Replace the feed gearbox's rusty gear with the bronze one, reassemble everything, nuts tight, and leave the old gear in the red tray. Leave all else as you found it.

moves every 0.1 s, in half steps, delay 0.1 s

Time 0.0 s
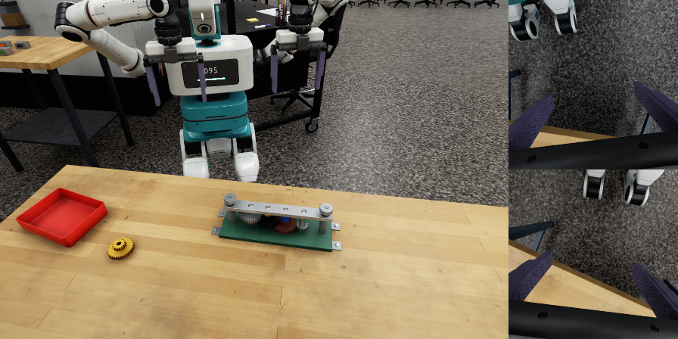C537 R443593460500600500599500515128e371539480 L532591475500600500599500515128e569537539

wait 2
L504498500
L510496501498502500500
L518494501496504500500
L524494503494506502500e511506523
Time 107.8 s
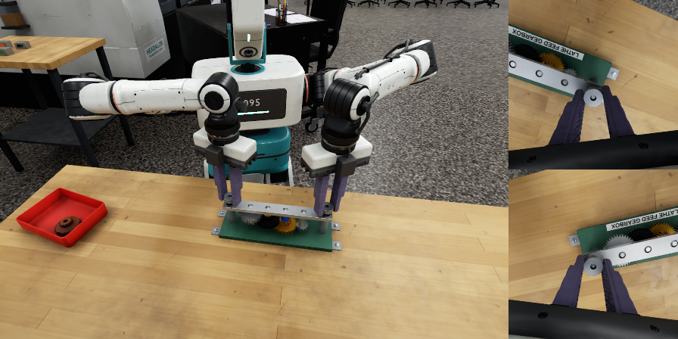C537 R483619378500600500571500430029e411559398 L538619368500600500600500510029e591556420

R502500500500616502500 L498500498500616500500e503518490
R502500500500616500500 L498500498500618500500
R502500500500618500500 L498500498500618500500e502518492
R502500498500618500500 L498500498500618500500
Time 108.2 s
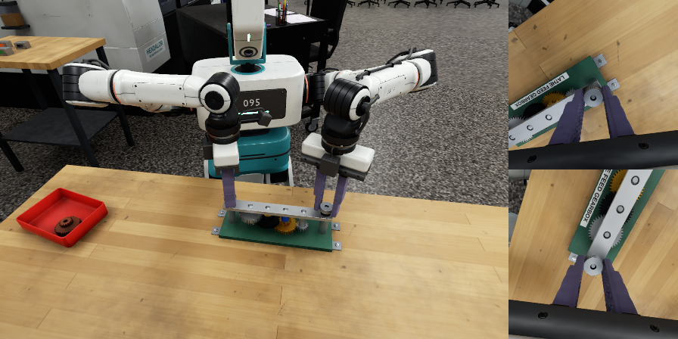C537 R483619378500600500490500401029e412553401 L538619368500600500570500429029e593560419

R502500498498618500500e505470516 L498500498500618500500e502516492
R502500498498618500500 L498500498500618500500
R502500498498616500500 L498500498500618500500
R502500498498616500500e511468523 L498500498500618500500e500514494
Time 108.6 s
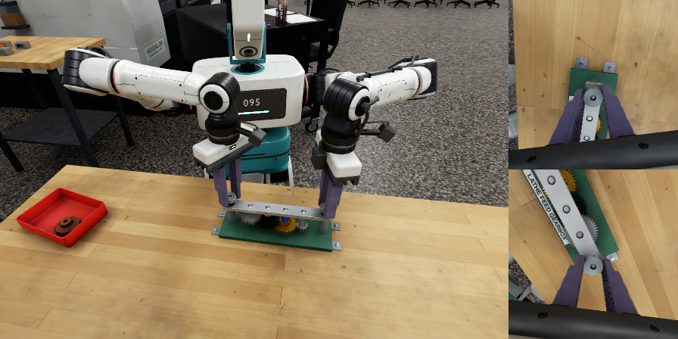C537 R483619378500600500416500446029e413547404 L538619368500600500488500401029e593564417

R500500498498618500500 L498500500500618500500
R500500498498618500500 L498500500502618500500e498512494
R500500498498618500500 L498500500502616500500
R500500498500618500500e520466527 L498500500500616500500
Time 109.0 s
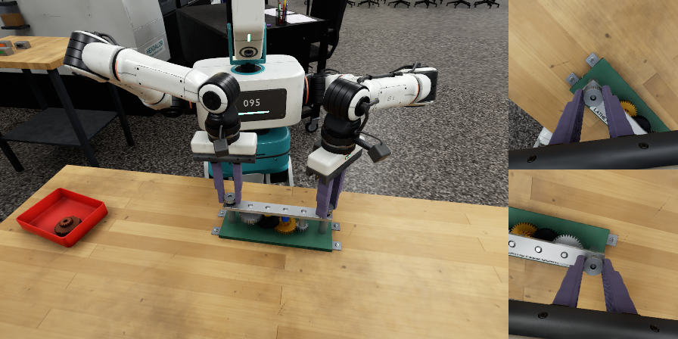C537 R483619378500600500405500532029e415540409 L538619368500600500415500448029e593567416

R500500498500616500500 L498500500500618500500e500512496
R500500498498616502500 L498500500502618500500
R500500498500610502512 L498500500502610500511
R500500498500568500500 L498500500500568500500e498504498
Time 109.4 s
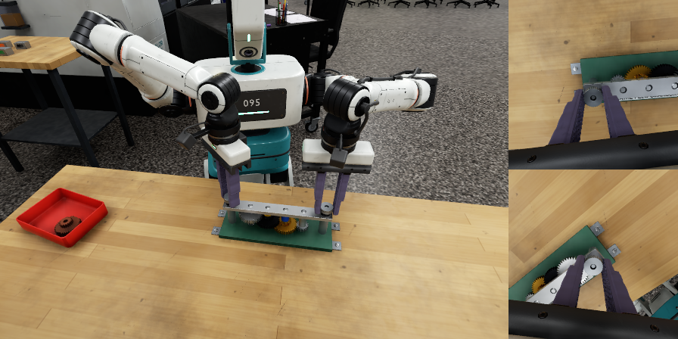C537 R483619378500600500456500590029e419534414 L538619368500600500403500523029e593570415

L500500500500524500500
R500500498500502500500
hold
L500500500
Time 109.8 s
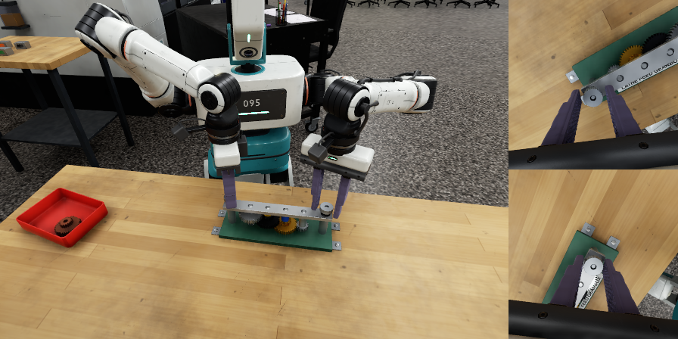C537 R483619378500600500485500599041e421532416 L538619368500600500414500551040e593570415

R500500502500492500500 L500500500500492500500
R500500502500450500500 L500500500500450500500
R500500500500406500500 L500500500500406500500
R498500500500386500500 L500500500500386500500e502484506
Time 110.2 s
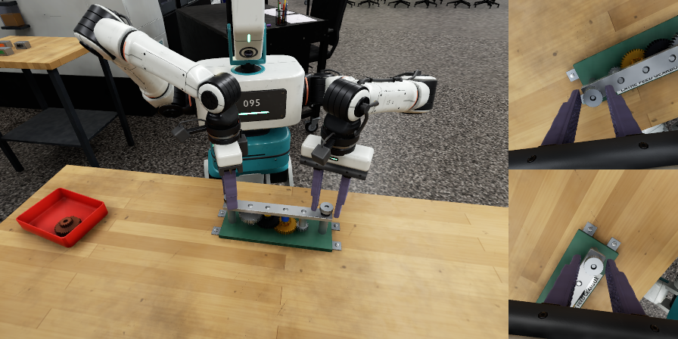C537 R483619378500600500469500595041e420534415 L538619368500600500407500537040e593570415

R500500500500382500500 L500500500500382500500
R500500500500382500500 L500498500500382500500
R500500500500384500500e487528481 L500500500500382500500e498484506
R500500500500384500500 L500500500500382500500
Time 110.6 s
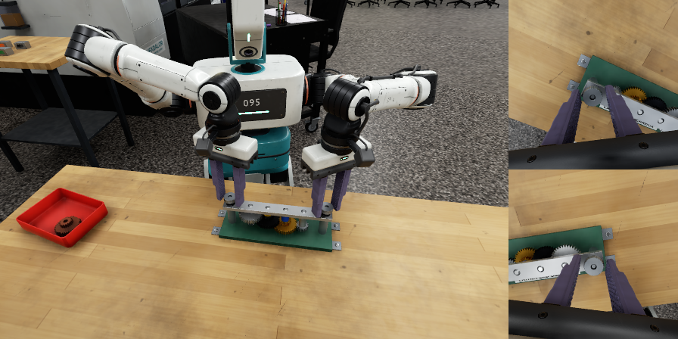C537 R483619378500600500407500536041e415541408 L538619368500600500413500451040e593568416

R500500500500384500500 L500498500500384500500e498482506
R500500500500382500500 L500500498500384500500
R500500500500382500500 L500500500500382500500e498482506
R500500500500384500500 L500500502500382500500
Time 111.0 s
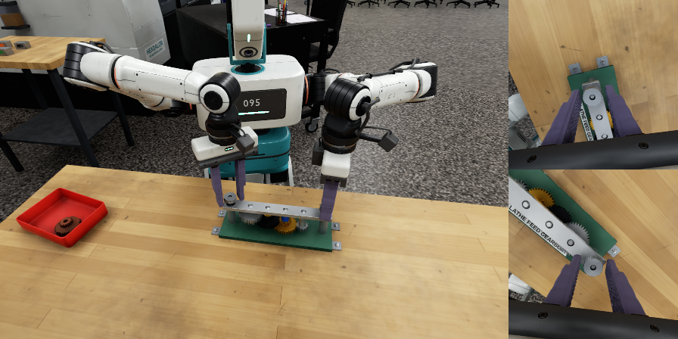C537 R483618378500600500420500440041e412549403 L538619368500600500494500400040e593563417

R500500500500384500500e495526486 L500500500500382500500e496480508
R500502500500382500500 L500500500500382500500
R500500500500382500500 L500498500500384500500
R500500500500384500500e499522488 L500500500500384500500e494480508
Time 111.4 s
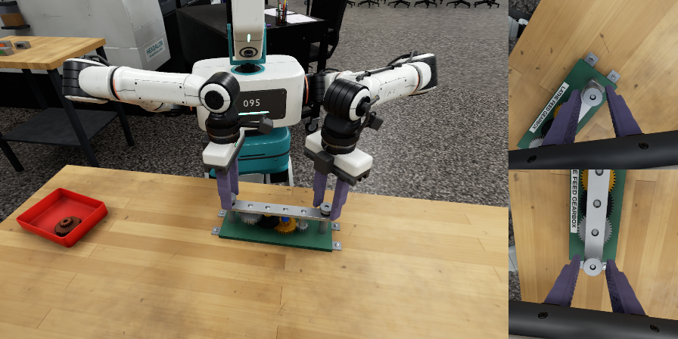C537 R483619378500600500485500401041e411554400 L538619368500600500567500426040e592560419

R500500500502384500500 L500500500500382500500
R500500500502382500500 L500500500500382500500e493478510
R500500500500382500500 L500500500500382500500
R500500500500382500500e501520490 L500498500500384500500e491476509
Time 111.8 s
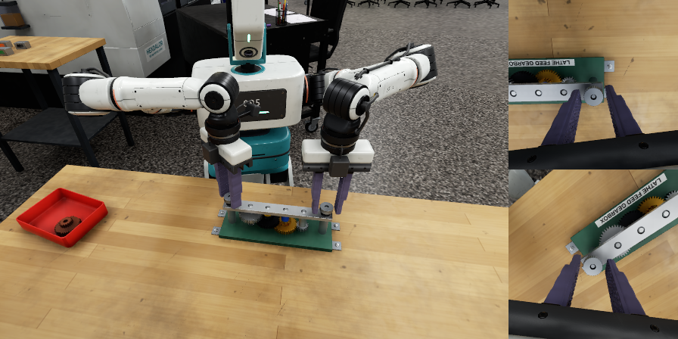C537 R483618378500600500576500435041e411561397 L538619368500600500599500517040e591554421

R500500500500384500500 L500500500500384502500
R500500500500384500500 L500500500500382502500e491476511
R500500500500382500500 L500500500500382500500
R500500500498382502500e504516492 L500498500500384500500
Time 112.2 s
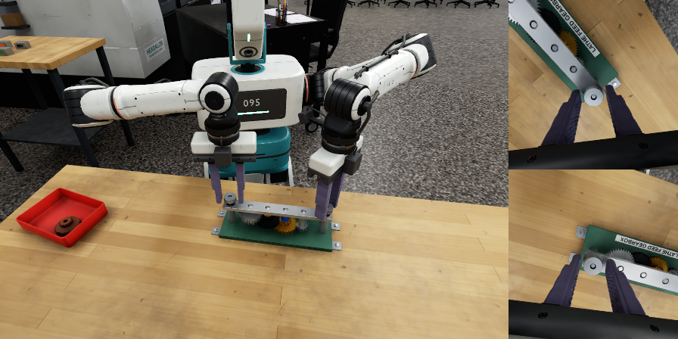C537 R483618378500600500598500518041e411566395 L538619368500600500548500588040e588549423

R500500500498390500460 L500500500500392500460
R500500500500432500500 L500500500500432500500
L500500500500476500500
L500500500
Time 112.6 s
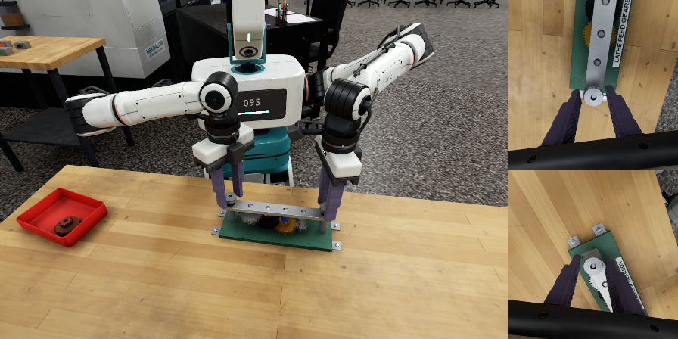C537 R483618378500600500569500573032e411568394 L538618368500600500488500599032e587546424

R500500500
hold
hold
R500500500500548500500 L500500500500550500500e504506498
R500500500500598500500 L500500500500600500500
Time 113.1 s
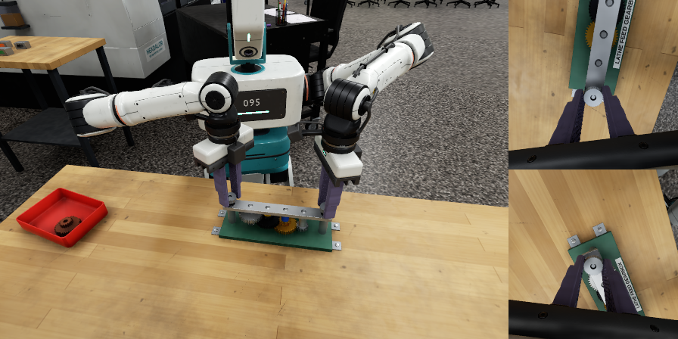C537 R483618378500600500572500570029e411568394 L538618368500600500491500600029e587547424

R500500500500616500500e499476510 L500500498500616500500e513522491
R500500500500618500500 L500500498500616500500
R500500500500618500500 L500500498500618500500
R500500500500618500500e501476510 L500500498500618500500e511522491
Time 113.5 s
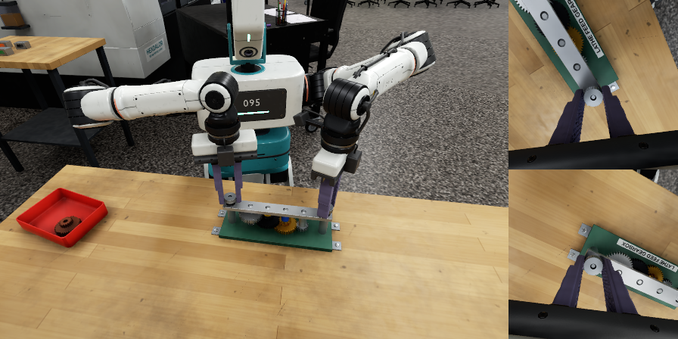C537 R483618378500600500599500489029e411563396 L538618368500600500571500570029e590553422

R500500500500618500500 L500500498500618500500
R500500500500616500500 L500500498500618500500e506520492
R502500500500616500500e503474512 L498500498500616500500
R502500500500618500500 L498500498500616500500
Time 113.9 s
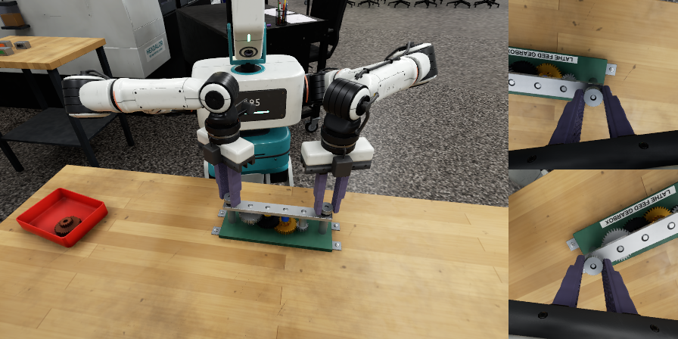C537 R483618378500600500554500416029e411558398 L538619368500600500599500488029e592557420

R502500500500618500500 L498500498500618500500e505520490
R502500500500618500500 L498500498500618500500
R502500500500618498500e505470516 L498500498500618500500e502516492
R502500498500618498500 L498500498500618500500
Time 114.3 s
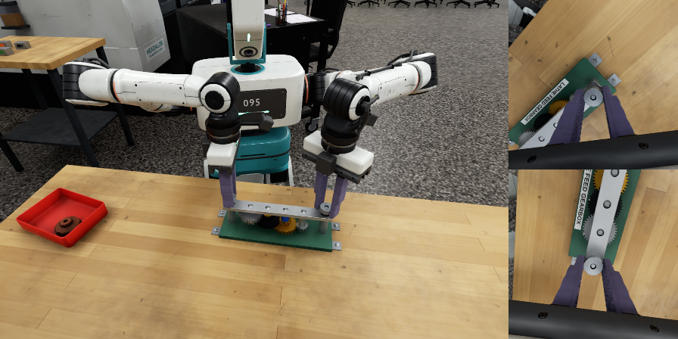C537 R483619378499600500478500402029e412554400 L538619368500600500562500421029e593560418

R502500498500616500500 L498500498500618500500e500516492
R502500498500616500500 L498500498502618500500
R502500498498618500500e509468523 L498500500502618500500e498514494
R500500498498618500500 L498500500502618500500
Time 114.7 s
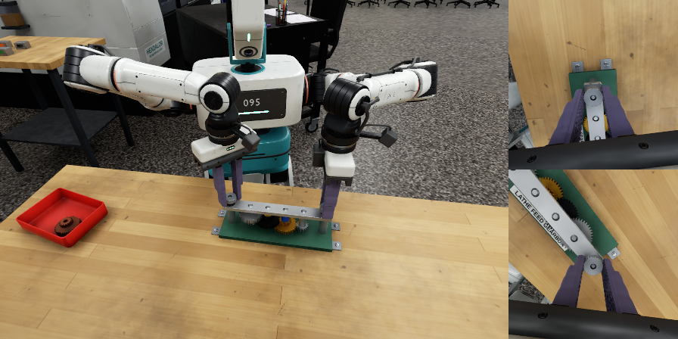C537 R483619378500600501406500466029e413545405 L538619368500600500466500406029e593565417

R500500498498618500500 L498500500502618500500
R500500498498618500500e516466525 L498500500502618500500e500512494
R500502498500616500500 L498500500500618500500
R500502498500616500500 L498500500500618500500
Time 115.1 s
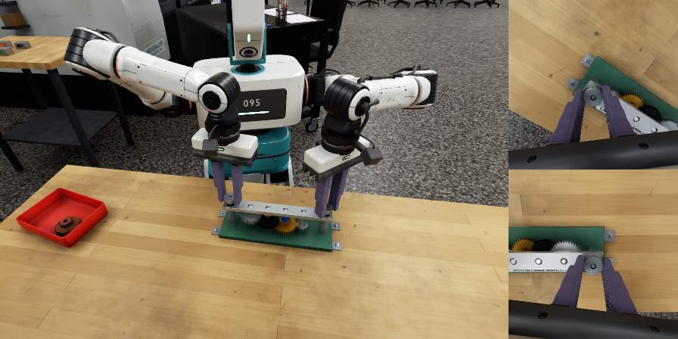C537 R483619378500600500415500553029e416539410 L538619368500600500405500468029e593568415

R500502498500618502500 L498500500502616500500e498510496
R500500498500610502512 L498500500500608500511
R500500498500568500500 L498500500500568500500
L500500500500524500500
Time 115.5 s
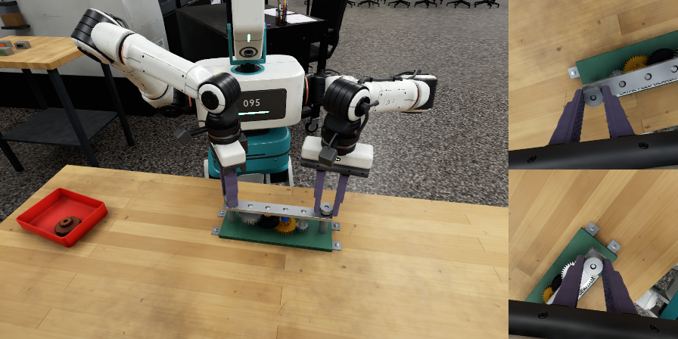C537 R483619378500600500481500598029e420533415 L538619368500600500412500547029e593571414

hold
R500500500500500502500 L500500500
hold
R498500502500490500500 L500500500500492500500
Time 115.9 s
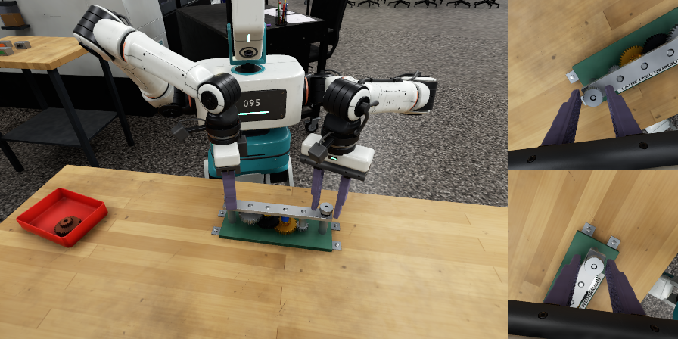C537 R483619378500600500485500599041e421533415 L538619368500600500414500551040e593571414

R498502500500448500500e489510491 L500500500500450500500
R500502500500406500500 L500500500500406500500
R500500500500388500500 L500500500500386500500e500484506
R500500500500384500500 L500500500500382500500
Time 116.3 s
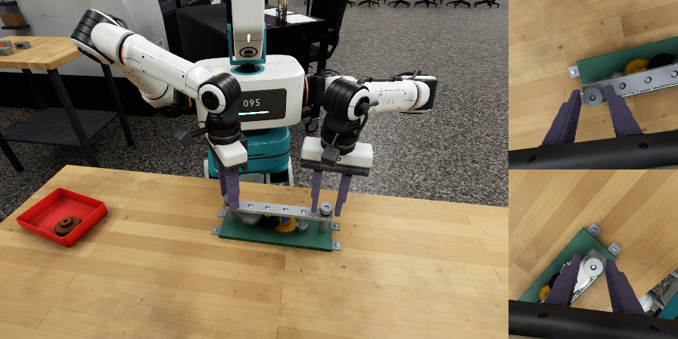C537 R483619378500600500440500580041e417538411 L538619368500600500400500505040e593569415

R500500500500382500500 L500500500500382500500e500484506
R500500500500382500500 L502500500500384500500
R500500500500382500500e487528479 L500500500500384500500e500484506
R500500500500384500500 L500500500500382500500
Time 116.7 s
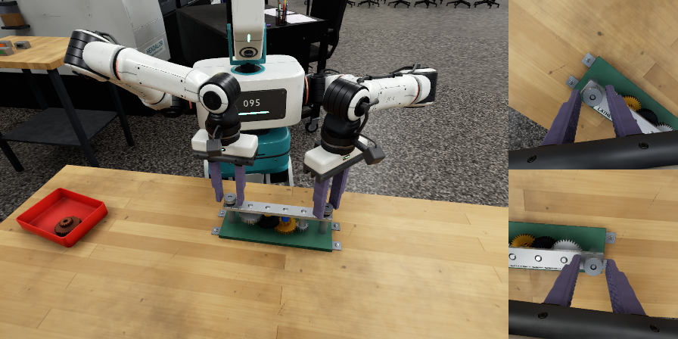C537 R483619378500600500400500503041e414545406 L538619368500600500433500425040e593565416

R500500500500384500500 L500500500500382500500e498484506
R500500500500382500500 L500500500500382500500
R500500500500382500500e495526484 L500500500500384500500e498482506
R500500500500384500500 L500500500500384500500
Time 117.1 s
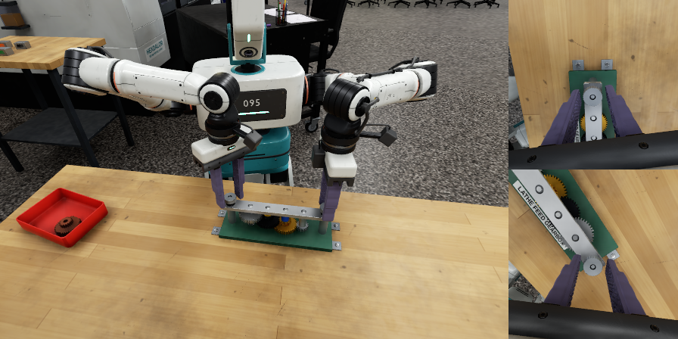C537 R483619378500600499435500424041e412551402 L538619368500600500517500401040e593562418

R500500500500384500500 L500500500500382500500e496480508
R500502500502382500500 L500500500500382500500
R500502500502382502500e501524486 L498498500500382500500
R500500500500384500500 L500500500500382500500
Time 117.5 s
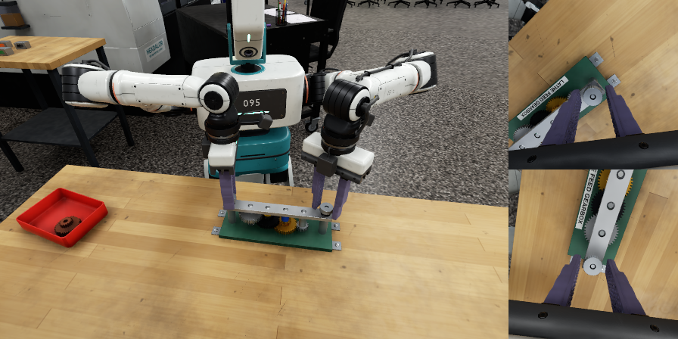C537 R483619378500600500519500402041e411557399 L538619368500600500588500452040e592558419

R502500500500384500500 L500500500500384500500e493478510
R500500500500382500500 L500500500500384500500
R500500500500382500500e501520490 L500500500500382500500e493476512
R500500500500384500500 L500500500500382500500
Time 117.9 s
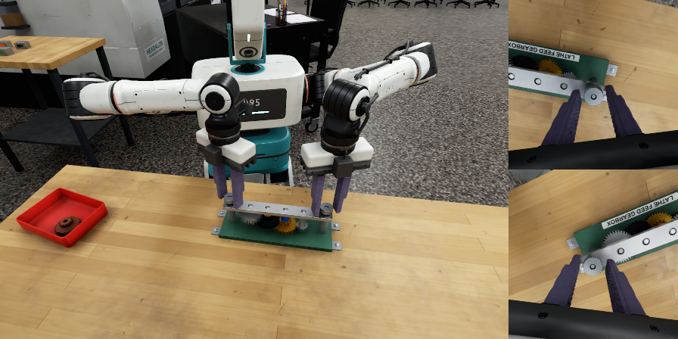C537 R483619378500600500588500453041e411563396 L538619368500600500592500538040e590553421

R500500502500384502500 L500500500500384500500
R500502500500382500500e504520492 L500500500500384500500e489476513
R500500500500382500500 L500500500498382500500
R500498500500392500460 L500498500498390500460
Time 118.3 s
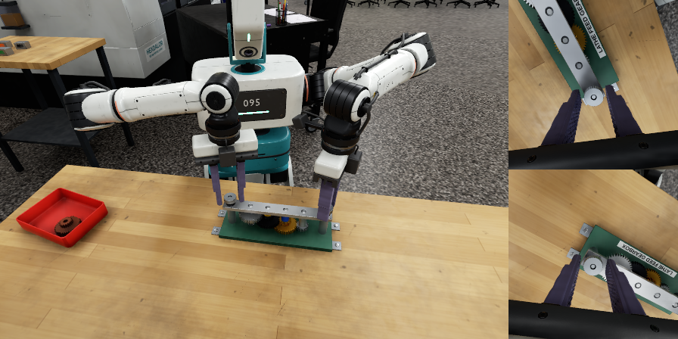C537 R483619378500600500592500540041e411567394 L538619368500600500528500596040e588548424

R500500500500432500500 L500500500500432500500
R500502500500476500500
hold
R500500500
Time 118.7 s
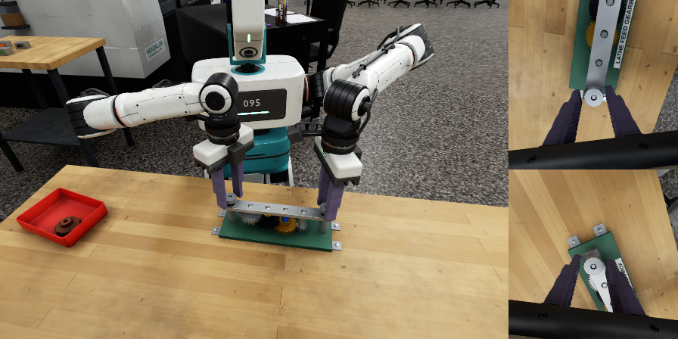C537 R483619378500600500568500574030e411569393 L538619368500600500487500599029e587547424

hold
hold
hold
R500500500500550502500e500486504 L500500500500550500500e506504498
R500500500500600502500 L500500500500600500500
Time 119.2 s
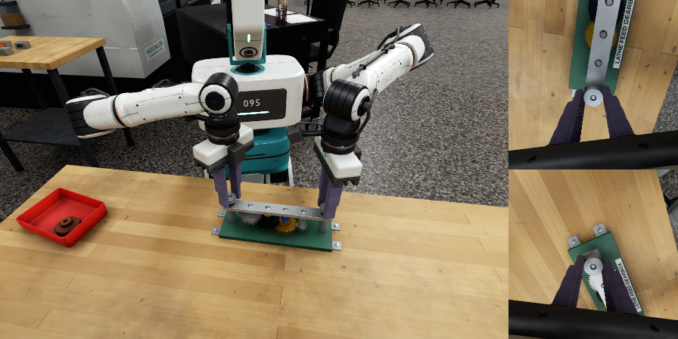C537 R483619378500600500578500562029e411568394 L538619368500600500502500600028e587547424

R500500500500616500500 L500500498500616502500e513522491
R500500500500616500500 L500500498500616502500
R500500500500618500500e499476510 L500500498500616500500
R500500500500618500500 L500500498500618500500
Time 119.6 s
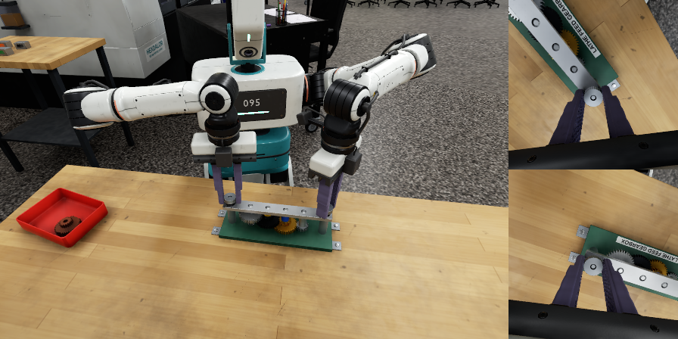C537 R483619378500600500598500478029e411564396 L538619368500600500579500562028e590553422

R500500500500618500500e501472512 L500500498500618500500e508520493
R500500500500618500500 L500500498500616500500
R500500500500616500500 L498500498500616502500
R500500500500616500500 L498500498500618502500e504518492
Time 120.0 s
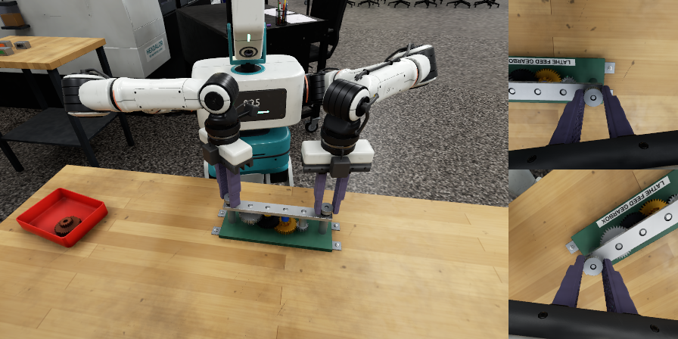C537 R483619378500600500544500410029e411558398 L538619368500600500597500477028e592558419

R500500500500618500500e505470514 L498500498500618502500
R500500500500618500500 L498500498500618502500
R500500500500618500500 L498500498500618502500
R500500498500618500500e507472516 L498500498500618502500e502516494
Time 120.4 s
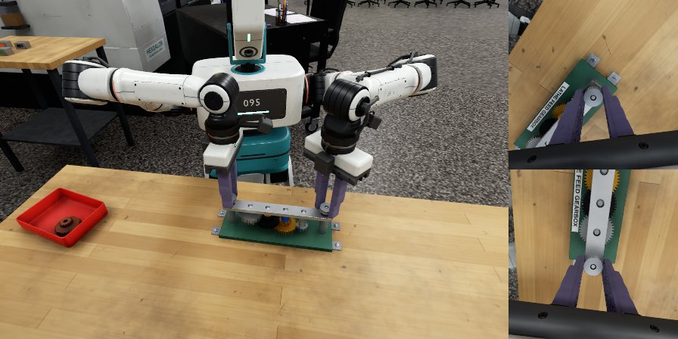C537 R483619378500600500468500405029e411554400 L538619368500600500552500415028e593560418

R500500498500616500500 L498500498500618500500
R500500498500616500500 L498500498500618500500
R500500498500618500500e511468519 L498500498500618500500e500514494
R500500498500618500500 L498500500502616500500
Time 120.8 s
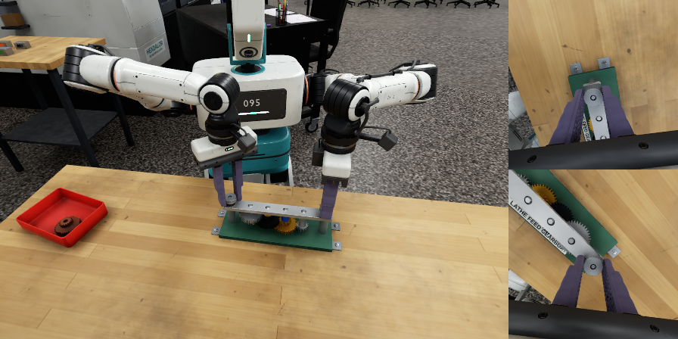C537 R483619378500600500403500477029e413546405 L538619368500600500456500410028e593565417

R500500498500618500500 L498500500502616500500
R500500498500618500500 L498500500502618500500e498512494
R500500498500616500500 L498500500500618500500
R500500498500616500500e522464527 L498500500500618500500
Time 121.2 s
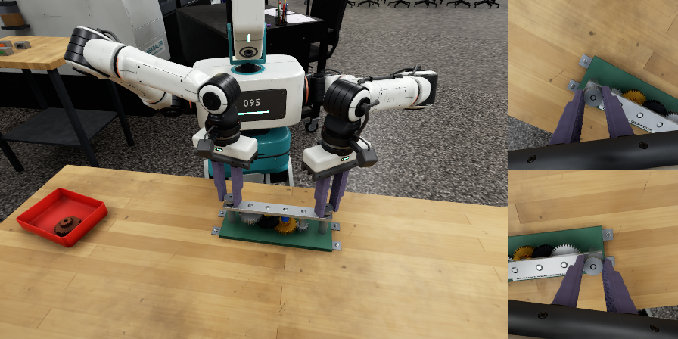C537 R483619378500600500421500562029e416540410 L538619368500600500402500478028e594569415

R500500498500618500500 L498500500500618500500
R500500498500610500511 L498500500500610500512e498508496
R500500498500568502500 L498500500500568500500
L500500500500524500500
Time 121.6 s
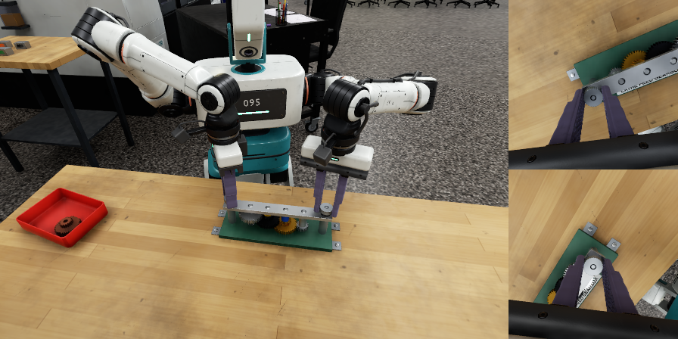C537 R483619378500600500483500599029e420533415 L538619368500600500413500550028e594571414

hold
R500500502500500500500 L500500500
R500500502
R500500500500492500500 L500500500500490500500
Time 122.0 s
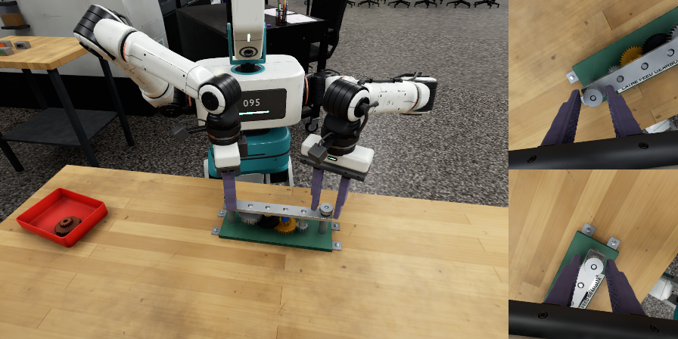C537 R483619378500600500485500599040e421533415 L538619368500600500414500551040e593571414

R500500500500450500500 L500500500500450500500
R500500500500404500500 L500500500500406500500e500488504
R500502500500386500500 L500500500500386500500
R500500500500384500500 L500500500500382500500
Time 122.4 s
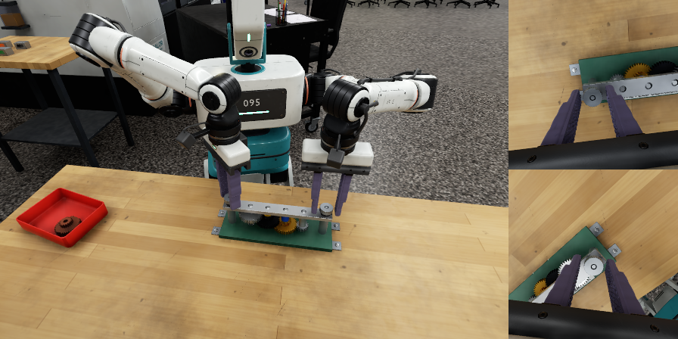C537 R483619378500600500440500580040e418536412 L538619368500600500400500505040e593570415

R500500500500382500500 L500500500500382500500e500484506
R500500500500382500500 L500500500500384500500
R500500500500384500500e489528481 L500500500500384500500e500484506
R500500500500384500500 L500500500500382500500
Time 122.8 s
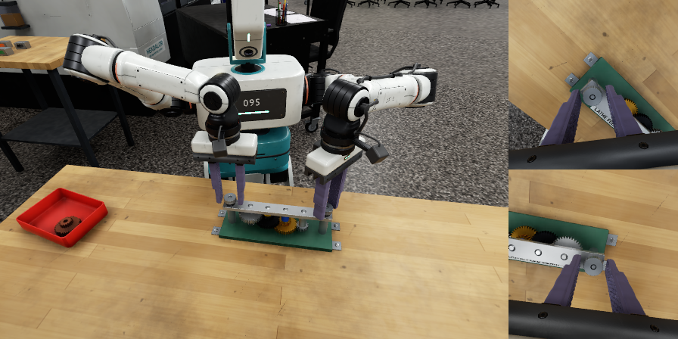C537 R483619378500600500400500493040e413545406 L538619368500600500442500418040e593566416

R500500500500382500500 L500498500500382500500e498482506
R500502500500382500500 L500500500500382500500
R500502500500384500500 L500500500500382500500e498482508
R500500500500384500500 L500502500500384500500
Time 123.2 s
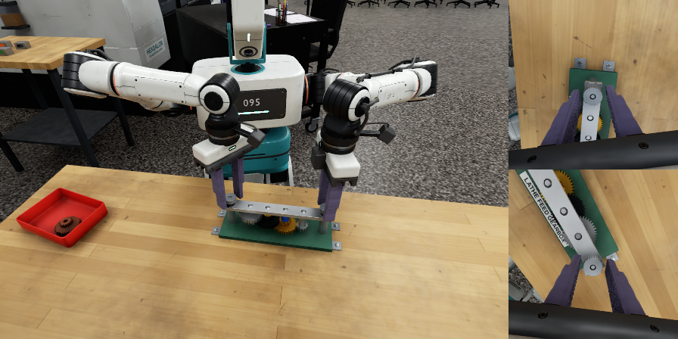C537 R483619378500600500444500417040e411552401 L538619368500600500528500404040e593562418

R500498500500382500500e499522488 L500500500500384500500
R500500500500382500500 L500500500500382500500e496480508
R500500502500384500500 L500498500500382500500
R500500500500384502500 L500500500500384500500e496480508
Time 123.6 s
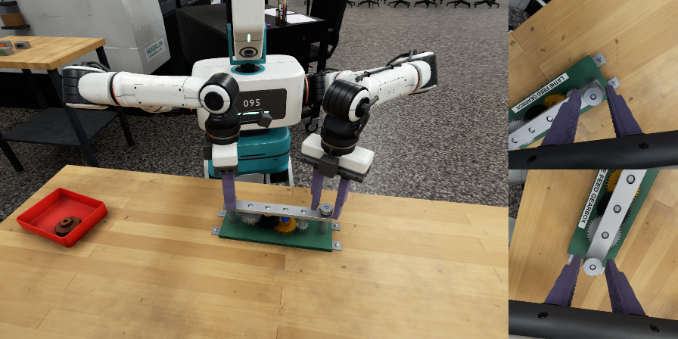C537 R483619378500600500519500402040e411556399 L538619368500600500588500452040e592559419

R500502500500382502500 L500500500500384500500
R500502500500382500500 L500500500500382500500e493478510
R500500500502382500500 L500500500500382500500
R500500500502382502500e504518492 L500500500500382500500e491478511
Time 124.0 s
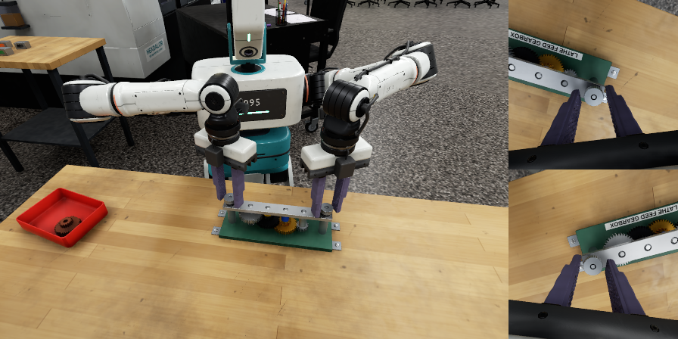C537 R483619378500600500593500464040e411563396 L538619368501600500587500549040e590554421

R500500500500384502500 L500500500500382500500
R500500500500384500500 L500498500500384500500e491476511
R500500500500382500500 L500500500498384500500
R500500500500390500460 L500500500500390500460e489476511
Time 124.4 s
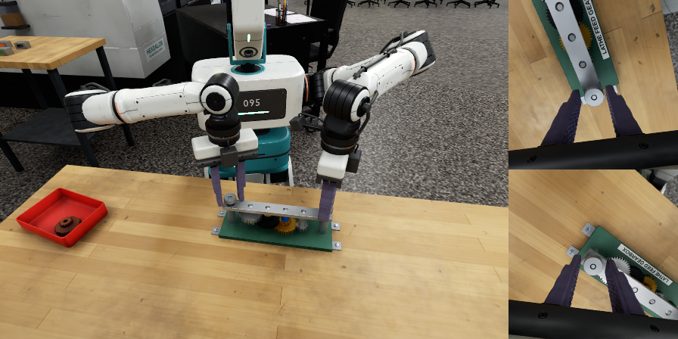C537 R483619378500600500587500550040e411568394 L538619368500600500517500599040e588549423

R500500500500432500500 L500500500500432502500
R500500500 L500500500500478500500
hold
R500500500500500500500 L500500500500500500500
